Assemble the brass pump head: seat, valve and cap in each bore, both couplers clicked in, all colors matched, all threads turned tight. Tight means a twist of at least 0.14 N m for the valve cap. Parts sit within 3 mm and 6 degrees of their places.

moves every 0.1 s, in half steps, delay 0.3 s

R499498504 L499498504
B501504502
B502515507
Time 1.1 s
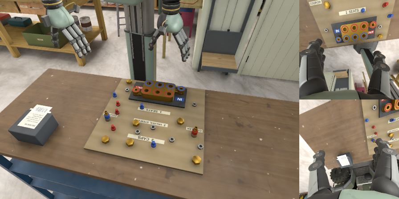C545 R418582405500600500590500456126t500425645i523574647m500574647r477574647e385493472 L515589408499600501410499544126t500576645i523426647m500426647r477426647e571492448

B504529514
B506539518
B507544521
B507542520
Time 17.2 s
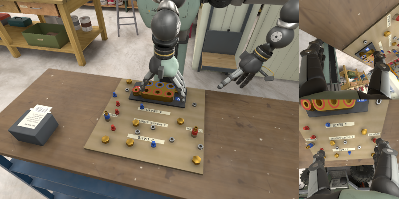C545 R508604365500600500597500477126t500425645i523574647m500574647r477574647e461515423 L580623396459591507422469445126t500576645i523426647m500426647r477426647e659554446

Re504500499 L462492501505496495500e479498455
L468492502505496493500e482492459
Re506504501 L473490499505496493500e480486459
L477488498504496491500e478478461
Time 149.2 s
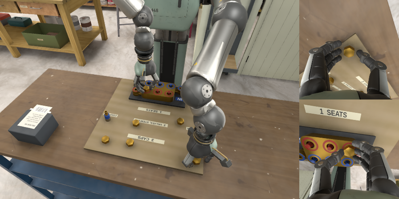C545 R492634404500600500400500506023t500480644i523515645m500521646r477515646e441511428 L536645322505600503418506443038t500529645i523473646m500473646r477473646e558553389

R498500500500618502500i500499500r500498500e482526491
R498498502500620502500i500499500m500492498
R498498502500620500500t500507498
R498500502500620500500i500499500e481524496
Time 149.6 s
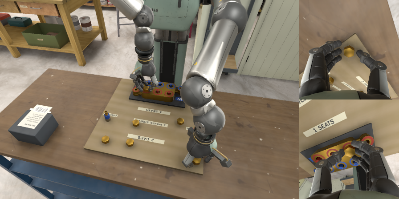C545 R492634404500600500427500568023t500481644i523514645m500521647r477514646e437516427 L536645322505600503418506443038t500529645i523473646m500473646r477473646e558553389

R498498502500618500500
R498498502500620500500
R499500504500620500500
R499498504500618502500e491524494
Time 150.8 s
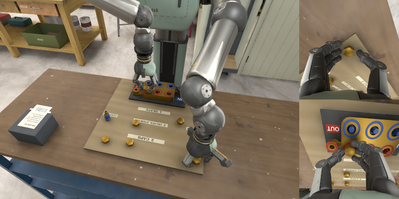C545 R491634404500600500595500470023t500481645i523513645m500521647r477512646e427532424 L536645322505600503418506443038t500529645i523473646m500473646r477473646e558553389

R502498500500556502500t500502500m500498500
R502498500t500500499i500501500m500501500r500501500
R502500500500502500500t500500499
Rt500500499i500502500m500502500r500502500
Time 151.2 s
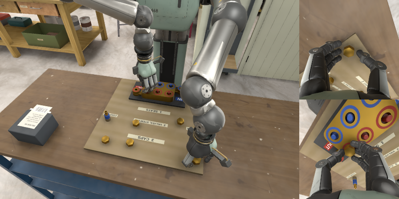C545 R491634404500600500549500413023t500480645i523512645m500521647r477512645e427535424 L536645322505600503418506443038t500529645i523473646m500473646r477473646e558553389

Rt500500499i500502500m500502500r500502500
R500498502t500498500i500504500m500504500r500504500
Rt500495500i500509501m500505500r500509501
Rt500494500i500509501m500503499r500510501
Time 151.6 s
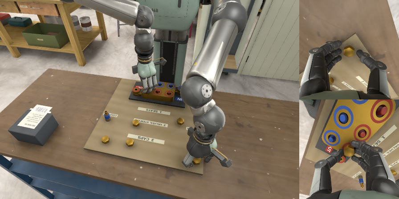C545 R491634404500600500546500411027t500478645i523513645m500522647r477513645e427535424 L536645322505600503418506443038t500529645i523473646m500473646r477473646e558553389

Ri500507501m500500499
R500496502500492500500t500499500 Lt500498500i500502500m500502500r500502500
R501486504500466500500i500502500m500498500r500502500e509466504 Lt500495500i500505500m500505500r500505500
R501480504500436500500i500502500e514450508 Lt500491500i500508500m500508500r500508500
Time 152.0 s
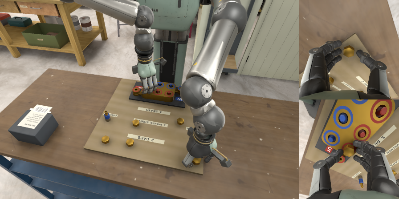C545 R491634404500600500546500411035t500474645i523521646m500526647r477521646e427535424 L536645322505600503418506443038t500529645i523473646m500473646r477473646e558553389

R500482502498412500500m500499500e512460508 Lt500499500i500500501m500501500r500500501
R500492502500398500500e507476505 Lt500496499i500502500m500502500r500502500
R498496502500392500500e505486503 Lt500499500i500501500m500501500r500501500
R498498502500392500500 Lt500496500i500506500m500505500r500506500
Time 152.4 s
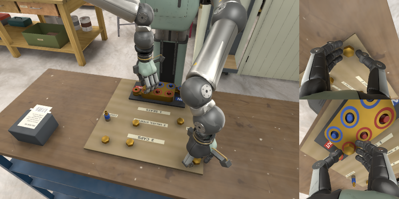C545 R491631404500600500573500432034t500473645i523524646m500525647r477524646e429527425 L536645322505600503418506443028t500524645i523478646m500478646r477478646e558553389

R500498502500392500500
R500498502500392500500 Lt500499500i500501500m500500501r500501500
R500498502500392500500 Lt500498499i500500499m500501499r500500499
R500500502500394498500e511480504 Lt500495498i500501499m500503499r500501499
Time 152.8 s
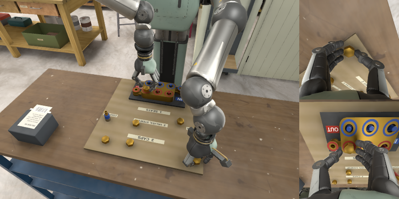C545 R491631404500600500600500505033t500473645i523525646m500524646r477524646e430524426 L536645322505600503418506443025t500522645i523480647m500479647r477480647e558553389

R498500502500392500500 Lt500493498i500503499m500505498r500503499
R498498502500392500500 L501494506
R501498504500392500500 L502474508500498500500t500493498i500503499m500506498r500503499
R500498502500392498500e515478505 L503452514500490500500m500508498
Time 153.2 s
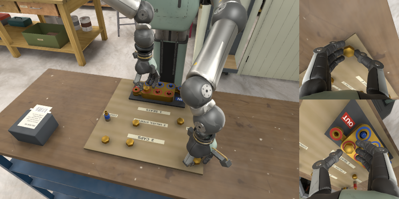C545 R491631404500600500565500576033t500474645i523525646m500524646r477524646e433520427 L536645322505600503418506443024t500521644i523482646m500479647r477482646e558553389

R500498502500390498500 L506432529500466500500
R501498504498392500500 L511422547500442500500i500501500r500501500
R501498504498394500500 L513428559500424500500e590446501
R500498502500394500500 L515444566500414502500e585446506
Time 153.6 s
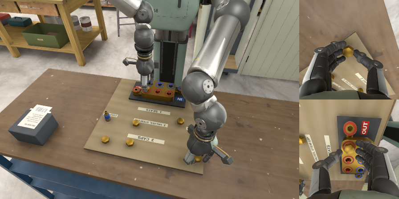C545 R491631404500600500490500600033t500474645i523525646m500524646r477524646e435515428 L536639323505600504422506438023t500519644i523485645m500478647r477485645e563545389

R498500502500396500500 L513458569500410502500e576446514
R498500500500396498500e522480506 L511466569502406500500e567452518
R498510502500404498500 L512472571502404500500e563466518
R498520502500424500500t500501500i500499500m500499500r500499500e510510490 L512478571502406502500e563478518
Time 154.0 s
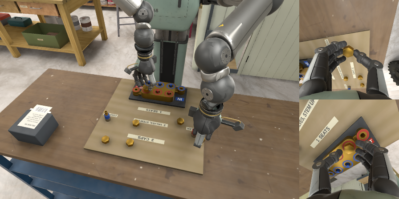C545 R491631404500600500422500562033t500474645i523525646m500524646r477524646e439511429 L539625335502600504468505405023t500519644i523485645m500478647r477485645e584532390

R498516502500456500500t500504500i500496500m500495500r500495500e502518489 L513482569502406502500e561482521
R500506502500488500500 L513484569502404500500e555488520
R500498502498522500500t500504500i500496500m500495500r500495500 L512486571502406500500e554500518
R500498502498550500500t500504500i500496500m500495500r500496500 L512488571502406502500e551494521
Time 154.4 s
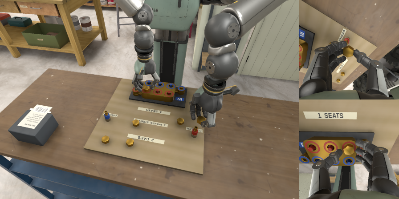C545 R491634404500600501400500504033t500474645i523524646m500524646r477524646e442510429 L542620350498600504538505408023t500519644i523485645m500478647r477485645e599526395

R500498502500578500500t500504500i500496500m500500499r500497500 L513492569502406502500e545494522
R500500502500598500500t500501500i500501500m500499499r500501500 L511494569502404500500e542504518
R500500502500606500500t500503499i500501500m500496499r500499500 L511496569502404500500e540508517
R498498502500608500500t500505498i500499499m500493498r500498499 L511498569500406500500e530492519
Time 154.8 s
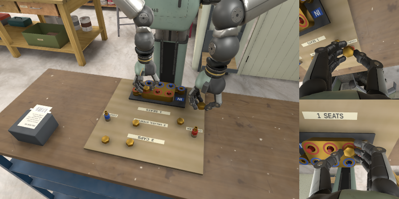C545 R491634404500600500404500527026t500478645i523519646m500521647r477518646e440512428 L545617365495600502589505454023t500519644i523485645m500478647r477485645e612524400

R498498500500608500500t500507497i500497499m500492498r500496498 L511502569500406500500e524492518
R498500502500608500500t500506498r500497499 L511506569502408500500e523504512
R498498502500608500500t500506498i500498500m500492498 L510510561502416502500e515514505
R498498502500608500500r500499500 L508516551502428502500e513512502
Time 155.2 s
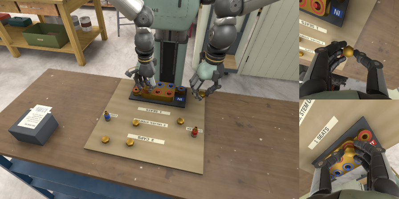C545 R492634404500600500451500587025t500479644i523519646m500522647r477517646e436518426 L548617379495600498597505523023t500519644i523485645m500478647r477485645e619524405

R498498502500608500500i500499500 L506522533502454500500
R498498502500610500500r500499500 L504526520502476500500
R498498502500608500500e491522496 L500516508t500495499m500509497
R498498502500606502500 L498504502500498500500
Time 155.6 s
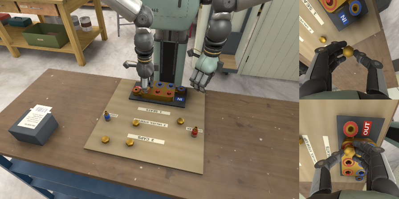C545 R491634404500600500530500595024t500480644i523517646m500521647r477515645e432523426 L551620391496600496569505572023t500519644i523485645m500478647r477485645e622526405

R499498504500608502500
R499498504500610500500e489522498
R499498504500610500500
R499498504500608500500
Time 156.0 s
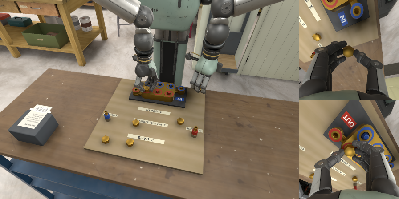C545 R491634404500600500590500545024t500480644i523516645m500521647r477514645e430528425 L551623392497600497564505577023t500519644i523485645m500479647r477485645e622528405

R501498504500608500500e493520497
R501498504500606500500
R501498504500602500500
R501498504500592500500t500505499m500494499e500506498
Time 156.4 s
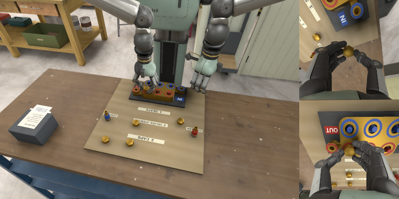C545 R491634404500600500594500465024t500480644i523516645m500521647r477514645e427532424 L551623392497600497564505577023t500519645i523485645m500479647r477485645e622528405

R502498502500554500500t500502500m500498500
Rt500499500m500501500
R502498500500504500500i500501500r500501500
R500498500t500499499i500502500r500502500
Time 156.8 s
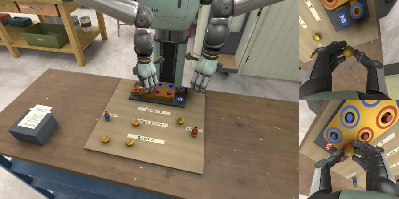C545 R491634404500600500549500413025t500479644i523516645m500521647r477514645e427534424 L551623392497600497564505577023t500519645i523485645m500479647r477485645e622528405

Rm500502500
Rt500498499i500504500m500504500r500504500
Rt500498500m500503500
Rt500498500
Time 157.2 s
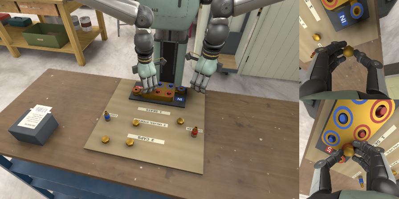C545 R491634404500600500546500411028t500477644i523518645m500522647r477515645e427534424 L551623392497600497564505577023t500519645i523485645m500479647r477485645e622528405

R499498504 L498498502
R497498505i500502500r500502500 L498498500
Ri500503501r500505501
Rm500499500r500505501
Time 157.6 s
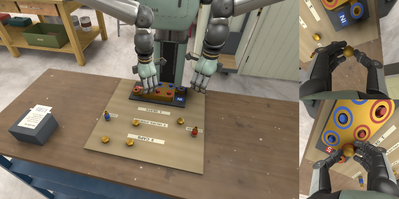C545 R491634404500600500546500411033t500475644i523521646m500525647r477518645e427534424 L551623392497600497564505577023t500519645i523485645m500479647r477485645e622528405

Ri500502501r500505501
Rt500499501 L498498502
R498494502500480500500i500501500
R498484502500448500500
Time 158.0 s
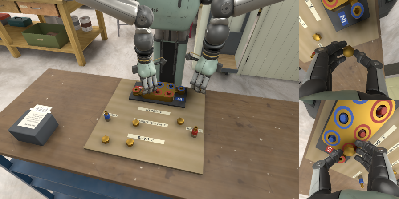C545 R491634404500600500546500411033t500475644i523523646m500525647r477523646e427534424 L551624392497600497564505577023t500519645i523485645m500479647r477485645e622528405

R498480502500418500500e505472505
R498486502498396500500e509466506
R498494502498388500500e509472504 L498498502498500500500
R498498502500384500500
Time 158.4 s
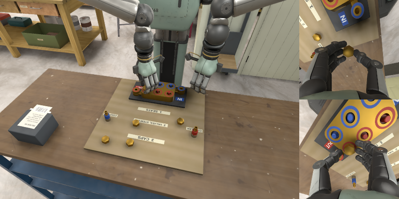C545 R491632404500600500574500433033t500473645i523524646m500524647r477524646e427531425 L551624392497600497564505577023t500519645i523485645m500479647r477485645e622528405

R498498502500382500500
R498498502500384500500e511478504
R498498502500382500500
R498498502500382500500e513474506
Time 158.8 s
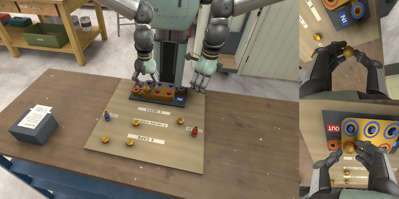C545 R491631404500600500599500513033t500473645i523524646m500524647r477524646e429526426 L551624392496600496564505577023t500519645i523485645m500479647r477485645e622528405

R498498502500382500500
R498500502500384500500
R498500502500382498500e513478506
R496498503500380498500
